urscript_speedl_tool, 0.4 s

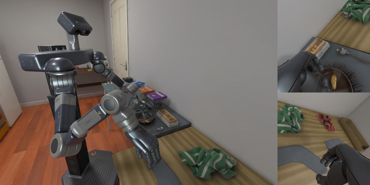R 30 389 334, -1 100 -1, 91 1 -42, 28, tips 15 26 124, 21 68 125, 4 69 125, -12 69 121, -28 71 110. L 77 506 792, 2 99 -12, -100 3 5, 9, tips 17 -30 106, 18 -64 108, 7 -44 74, -10 -40 66, -21 -39 60. Base. Camera 559, 0 37 93, 100 -1 0

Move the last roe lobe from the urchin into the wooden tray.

speedl(in_tool([-0.001, 0.000, 0.001, 0.00, 0.00, 0.00]), a=5) # right
rq_move(180) # right
set_thumb([0.000, 0.000, 0.000]) # right
set_index([0.000, 0.000, 0.000]) # right
set_middle([0.000, 0.000, 0.000]) # right
set_ring([0.000, 0.000, 0.000]) # right
set_little([0.000, 0.000, 0.000]) # right
speedl(in_tool([0.016, 0.058, 0.017, 0.06, 0.04, -0.43]), a=5) # left
rq_move(232) # left
set_thumb([0.000, 0.000, 0.000]) # left
set_index([0.000, 0.000, 0.000]) # left
set_middle([0.000, 0.000, 0.000]) # left
set_ring([0.000, 0.000, 0.000]) # left
set_little([0.000, 0.000, 0.000]) # left
set_base([0.000, 0.000, 0.000])
